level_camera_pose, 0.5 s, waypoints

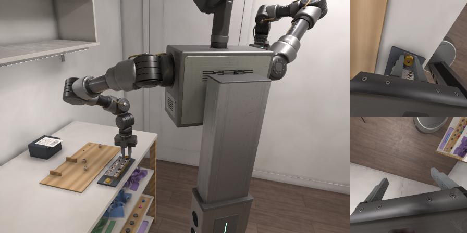R 482 251 1386, 0 100 0, -96 0 -30, 110. L -232 713 1097, 0 100 0, 100 0 -9, 24. Base. Camera 742, 2 39 92, 100 -4 0
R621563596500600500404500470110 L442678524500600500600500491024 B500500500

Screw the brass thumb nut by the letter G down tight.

R621563597 L442678524500600500569500427039
